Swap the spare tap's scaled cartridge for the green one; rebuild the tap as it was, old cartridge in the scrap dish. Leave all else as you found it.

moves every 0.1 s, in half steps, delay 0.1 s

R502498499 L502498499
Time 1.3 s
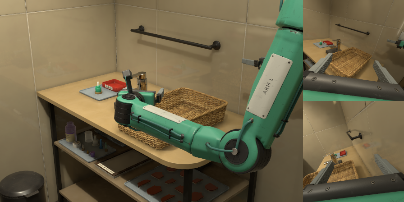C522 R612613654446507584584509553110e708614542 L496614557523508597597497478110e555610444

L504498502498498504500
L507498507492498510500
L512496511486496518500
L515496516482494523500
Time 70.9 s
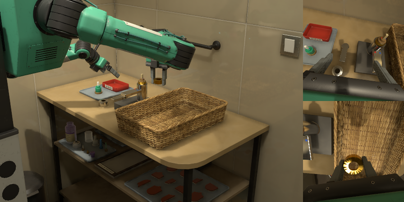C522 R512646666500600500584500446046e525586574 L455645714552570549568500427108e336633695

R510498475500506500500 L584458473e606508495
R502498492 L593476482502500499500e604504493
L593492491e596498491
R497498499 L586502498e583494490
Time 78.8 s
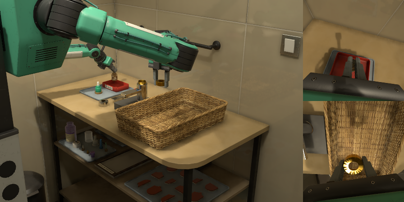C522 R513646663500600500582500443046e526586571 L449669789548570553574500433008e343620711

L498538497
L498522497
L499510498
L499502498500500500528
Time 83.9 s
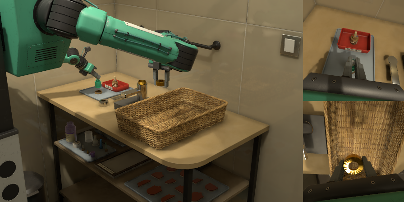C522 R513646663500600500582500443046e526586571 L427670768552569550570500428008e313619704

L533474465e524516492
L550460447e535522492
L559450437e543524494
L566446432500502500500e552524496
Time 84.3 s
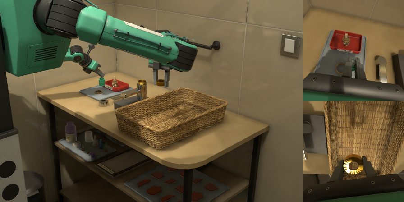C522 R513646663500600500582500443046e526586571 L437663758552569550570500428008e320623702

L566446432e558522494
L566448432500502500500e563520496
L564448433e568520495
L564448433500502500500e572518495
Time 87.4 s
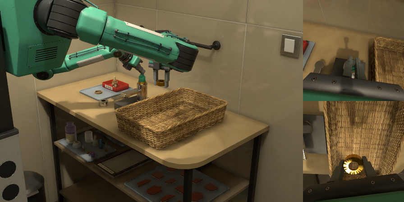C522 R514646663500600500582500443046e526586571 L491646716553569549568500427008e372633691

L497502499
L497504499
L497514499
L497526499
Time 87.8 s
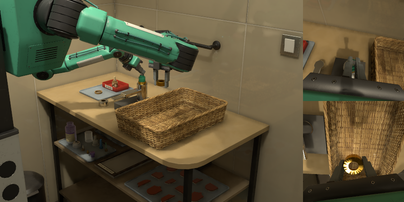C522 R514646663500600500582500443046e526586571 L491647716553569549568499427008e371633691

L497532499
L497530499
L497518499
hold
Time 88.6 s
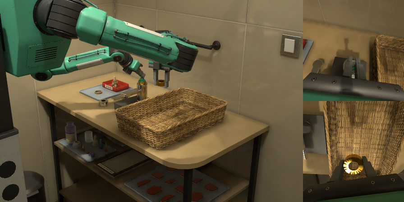C522 R514646663500600500582500443046e526586571 L491651716553569549568500427008e370633690

hold
L497494499
L493492497
L484476489
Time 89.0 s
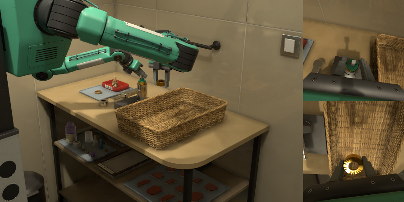C522 R514646663500600500583500443046e526586571 L491651716553570549568500427036e371633690

L469462481500500500540
L440464488e458506505
L414476502e431508510
L400494521e409504517
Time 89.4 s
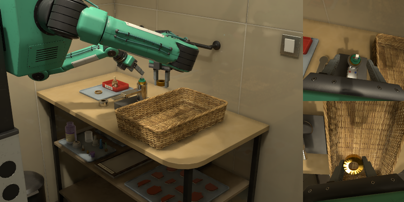C522 R514646663500600500582500443046e526586571 L482645714553570549568500427076e366634691

R495498503 L398510533e400498518
R488498522500496500500 L399522535e395492517
R479498546500490500500 L403530530e396488511
R468498570499484498500 L410546522e398490500
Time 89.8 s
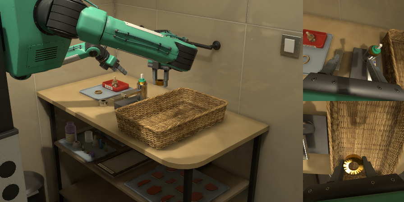C522 R512646666500600500584500445046e526586573 L460648720553569549568500427076e343634695

R460498587502480499500 L413564512498500501500e405490489
R457498593502480499500 L427578501e422496481
R459498592500480500500 L441586492e439500475
R457498593500478500500 L451592486498500501500e453504470
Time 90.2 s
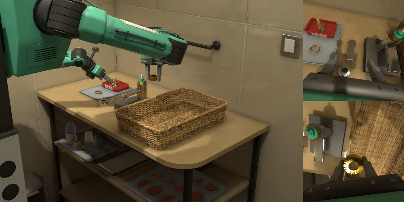C522 R504646685500600500591500458046e519586591 L443663722553570549568500427076e323632692

R459498592502478499500 L459586483
R459498592502480499500 L467570485
R461500588502480499500 L476546489
R467516568502484499500 L489522493
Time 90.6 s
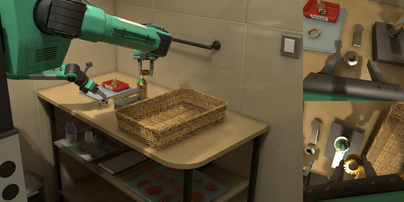C522 R494646706500600499596500473046e506584612 L435680720552570548568500427076e313632686

R478536544502490499500
R493544519 L501498497
R499540503503498501500
R501522494
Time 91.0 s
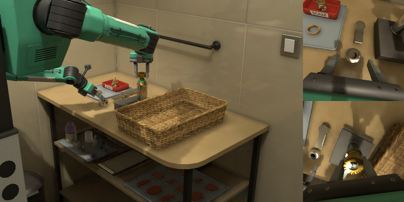C522 R490655715500600500598500480046e494586623 L434682719552570548568500426076e312633685

hold
hold
hold
hold
hold
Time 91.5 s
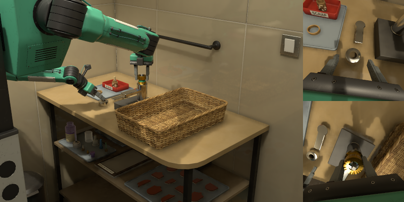C522 R490656715500600500598500480046e494587622 L434682719552570548568500427076e312633685

R501498494 L502496496
hold
hold
L501498497
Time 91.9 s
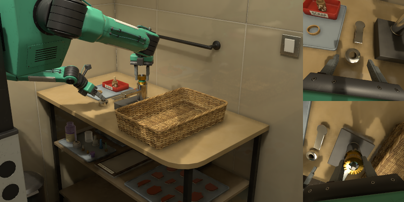C522 R491656715500600500598500480046e494587622 L434682719552570548568500427076e313633685

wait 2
R501508497
R501518497
R500520496
R498514497
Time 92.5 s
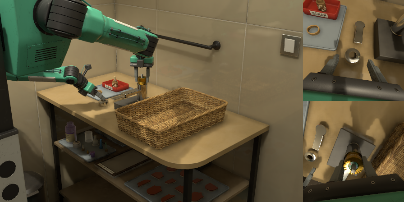C522 R491659715500600500598500480046e493588622 L434682719552570548568500427076e313633685

R499506498
R499502498
hold
hold
R499502498500544500500
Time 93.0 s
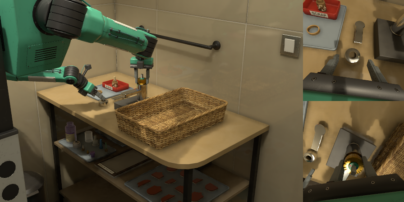C522 R491660715500600500598500480046e492588623 L434682719552570548568500427076e313633685

R499502498500590500500e492502503
R499502498502606499500
R499502498502608499500
R499502498499608498500
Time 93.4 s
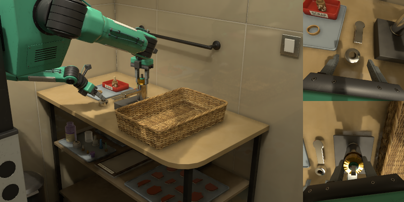C522 R491660715500600500575500434046e492589623 L434682719552570548568500427076e313633685

R499500498499608498500
R499500498501608497500
R499500498501608497500e490506504
R499500498499608498500
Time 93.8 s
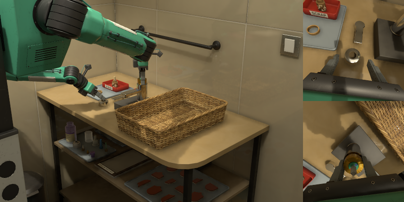C522 R491660715500600500505500400046e491592622 L434682719552570548568500427076e313633685

R499500498499608498500
R499500498499608498500
R499500498499608498500
R499500498499608498500e489504502
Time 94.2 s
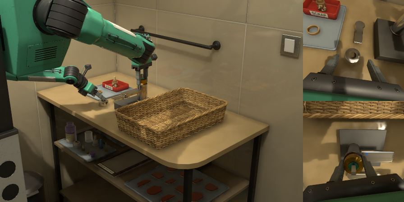C522 R491660715500600500432500427046e489594622 L434682719552570548568500427076e313632685

R499500498500606500500
R499500498500608500500
R499500498499610498500
R499500498499610498500
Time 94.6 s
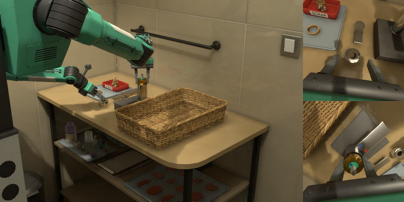C522 R491660715499600500400499508046e487597622 L434682719552570548568500427076e313633685

R499500498499608498500
R499498498499608498500e486506504
R499498498499606498500
R499498498499608498500
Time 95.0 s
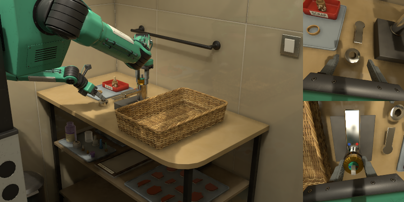C522 R491660715499600500437499577046e485600621 L434682719552570548568500427076e313633685

R499498498499608498500
R497498499499608498500e485504507
R497498499499608498500
R497498499499606498500
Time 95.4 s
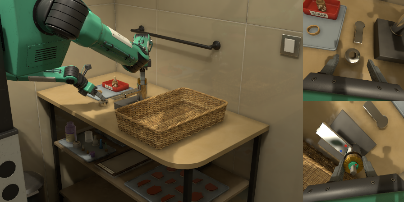C522 R491660715499600501512499599046e483602621 L434682719552570548568500427076e313633685

R497498499499608498500
R497498499499608498500
R497498499499602498500e485500510
R497498499500562500500
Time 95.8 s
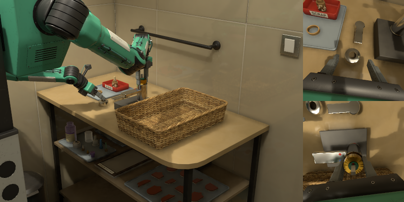C522 R491660714500600500573500568046e479605621 L434682719552570548568500427076e313633685

R497498499500522500500
hold
R497498499500502500500
hold
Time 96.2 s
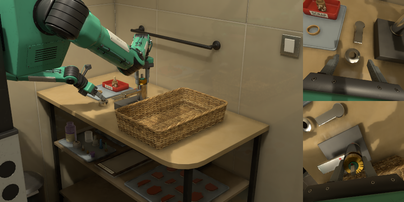C522 R491660714500600500589500546046e479605622 L434682719552570548568500427076e313633685

R497498499500502500511
hold
hold
hold
R501496494500492500500
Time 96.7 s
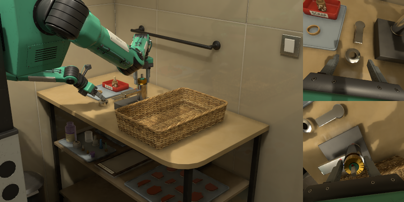C522 R490660715500600500589500545057e479605622 L434682719552570548568500427076e313633685

R501496494500454500500
R501498497500414500500
R499498498500396500500
R501496497500392500500
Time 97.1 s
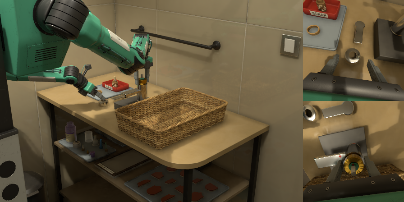C522 R491660715500600500569500572057e480604622 L434682719552570548568500427076e313633685

R500496496499392503500
R500498496499392503500e515480502
R500498496500392500500
R500496496500392500500
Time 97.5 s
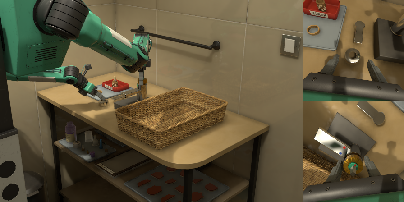C522 R491660715500600500485500599057e484601621 L434682719552570548568500427076e313633685

R500496496499392503500
R501496497499392503500
R500498496500392500500
R500498496500392500500e511482503
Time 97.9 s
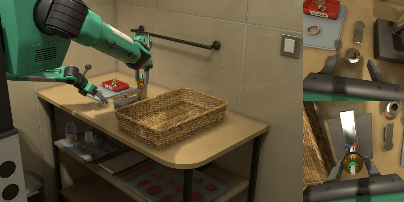C522 R491660715500600500423500564057e486599622 L434682719552570548568500427076e313633685

R500498496501392502500
R501496497501394502500
R500498496500392500500
R500496496500392500500
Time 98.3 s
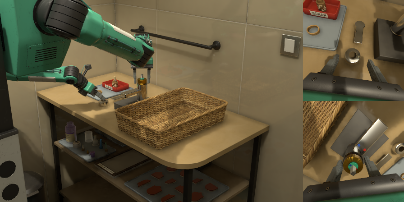C522 R491660714500600500402500478057e489596621 L434682719552570548568500427076e313633685

R500496496500392500500
R500498496500392500500e507480507
R500498496500392500500
R501496497500392500500
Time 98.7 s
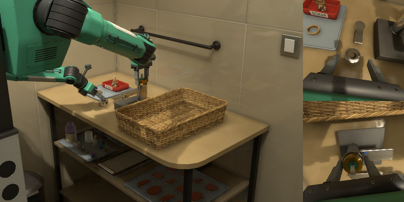C522 R490660714500600500441500419057e491593621 L434682719552570548568500427076e313633685

R500496496498392501500
R500498496499390503500
R498498497501392502500
R501496497500392500500
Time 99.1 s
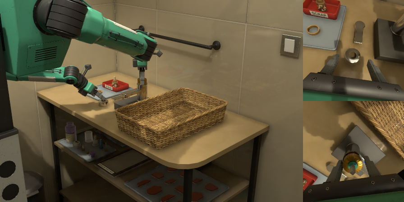C522 R490660714500600500519500402057e492591622 L434682719552570548568500427076e313633685

R501496497500392500500
R500498496501400502500e504486507
R500498496501438502500
R501496497500476500500
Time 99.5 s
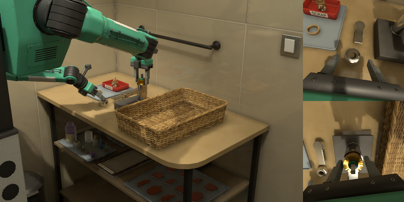C522 R490660714500600500583500444057e493589622 L434682719552570548568500427076e313633685

hold
hold
R500498496500502500460
R500498496500502500460
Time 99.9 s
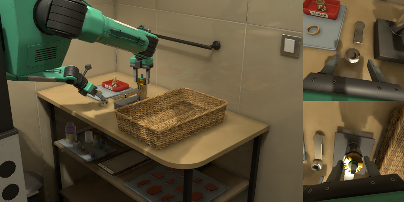C522 R490659714500600500589500454057e493588622 L434682719552570548568500427076e313633685

R501498497500500500460
R501498497500500500490
R501498497502508499490
R501498497502544499490
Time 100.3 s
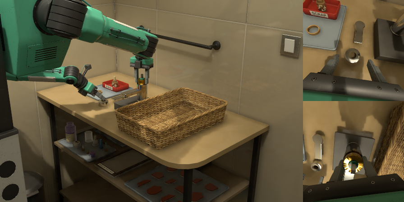C522 R490659714500600500588500452046e493588622 L434682719552570548568500427076e313633685

R501498497500582500500
R501498497500600500500
R502498496502604499500
R502498496502604499500
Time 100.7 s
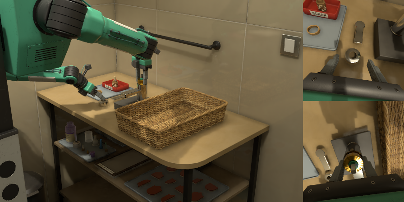C522 R490660714500600500554500416046e492590622 L434682719552570548568500427076e313633685

R501498494499604498500e490504504
R501498494499606498500
R503498493501604497500
R502498492499604498500
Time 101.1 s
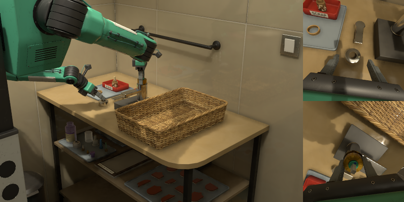C522 R490660715500600500478500402046e491592622 L434682719552570548568500427076e313633685

R502498492499604498500
R501498490499604498500e493504500
R501498490499604498500
R500498488499606498500
